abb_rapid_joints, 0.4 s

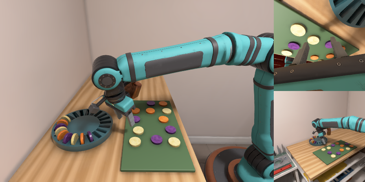R joints -6 17 83 -12 95 142, 772 28 86, -23 -23 -95, 71 -71 0, 58. Base. Camera 757 516 455, -5 -89 -45, -100 5 1
MoveAbsJ [-6.0,16.7,82.7,-12.0,95.1,141.5], vmax, fine, tool0;
g_MoveTo 57.5;
Set_base [0.0,0.0,0.0];

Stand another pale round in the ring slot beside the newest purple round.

MoveAbsJ [-9.7,17.8,87.2,-25.0,104.6,139.3], vmax, fine, tool0;
